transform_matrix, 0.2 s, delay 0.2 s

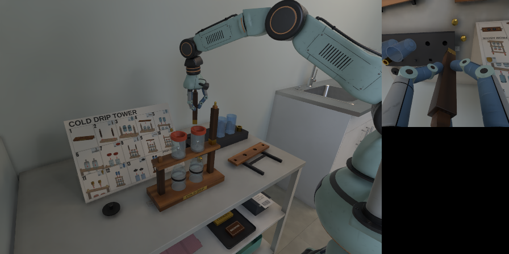R 607 179 259, 1 -13 -99, 55 83 -10, 17, tips 0 -13 145, 16 9 145, -16 8 146. Base. Camera -106 705 568, 74 -52 -42, -57 -82 3
matrix: -0.837 0.547 0.006 0.607 0.542 0.831 -0.128 0.179 -0.075 -0.104 -0.992 0.259; gripper: 0.017; thumb: 0.000 -0.013 0.145; index: 0.016 0.009 0.145; middle: -0.016 0.008 0.146
base: 0.000 0.000 0.000

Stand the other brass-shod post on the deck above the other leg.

matrix: -0.663 0.748 -0.027 0.566 0.745 0.656 -0.121 0.268 -0.073 -0.100 -0.992 0.279; gripper: 0.003; thumb: 0.000 -0.004 0.141; index: -0.001 0.002 0.137; middle: 0.002 0.002 0.137
